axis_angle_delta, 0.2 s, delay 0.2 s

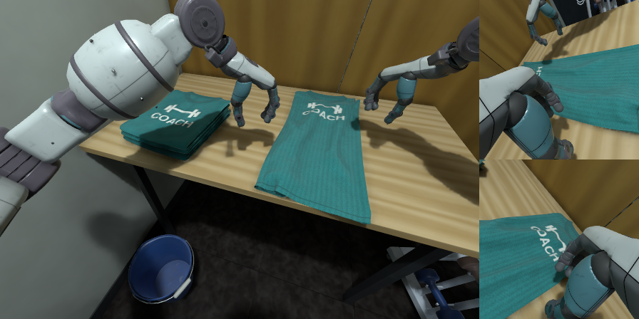R 756 -450 132, 0 -1 -100, 99 16 0, 54, tips 21 21 153, 30 95 154, 6 96 154. L 720 -68 142, 0 0 -100, -29 96 0, 54, tips 21 -21 154, 30 -95 155, 6 -96 155. Base. Head -3 44. Camera 260 -4 431, 72 -4 -70, -5 -100 0

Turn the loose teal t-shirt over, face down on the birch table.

right position: 1.1 3.1 -0.8; rotation: 0.01 0.02 -1.00 8.6; gripper: 5.5; thumb: 0.0 0.0 0.0; index: 0.0 -0.1 0.0; middle: 0.0 0.0 0.0
left position: 4.6 -5.7 -0.3; rotation: -0.02 -0.03 1.00 12.1; gripper: 5.4; thumb: 0.0 0.0 0.0; index: 0.0 0.0 0.0; middle: 0.0 0.0 0.0
base: 0.0 0.0 0.0
